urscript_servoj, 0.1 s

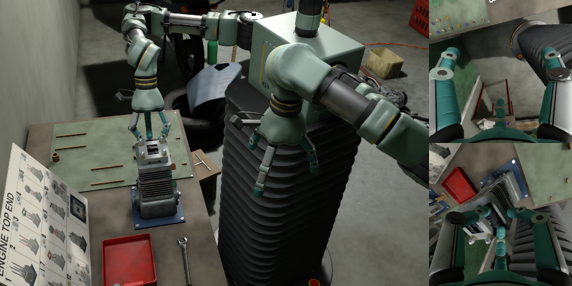R joints 91 43 -87 120 -117 90 38, 452 -113 217, 12 29 -95, -96 -19 -18, 37, tips 0 -29 147, 19 11 145, -24 15 146. L joints 125 63 -91 123 -109 135 -75, 338 302 386, 0 0 -100, 0 -100 0, 142, tips 0 82 147, 71 -41 147, -71 -41 147. Torso joints 381. Base. Camera 790 778 971, -41 -66 -63, -86 51 3
servoj([1.5908, 0.7536, -1.5135, 2.0931, -2.0400, 1.5625, 0.6635]) # right
rq_move(188) # right
set_thumb([0.000, -0.029, 0.147]) # right
set_index([0.019, 0.011, 0.145]) # right
set_middle([-0.024, 0.015, 0.146]) # right
servoj([2.1864, 1.0958, -1.5797, 2.1466, -1.9045, 2.3525, -1.3161]) # left
rq_move(0) # left
set_thumb([0.000, 0.082, 0.147]) # left
set_index([0.071, -0.041, 0.147]) # left
set_middle([-0.071, -0.041, 0.147]) # left
set_torso([0.381])
set_base([0.000, 0.000, 0.0000])

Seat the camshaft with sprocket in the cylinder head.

servoj([1.5751, 0.7516, -1.4995, 2.0259, -1.9561, 1.5680, 0.5983]) # right
rq_move(216) # right
set_thumb([0.000, -0.023, 0.145]) # right
set_index([0.020, 0.011, 0.145]) # right
set_middle([-0.019, 0.009, 0.144]) # right
set_base([0.000, 0.000, -0.0001])
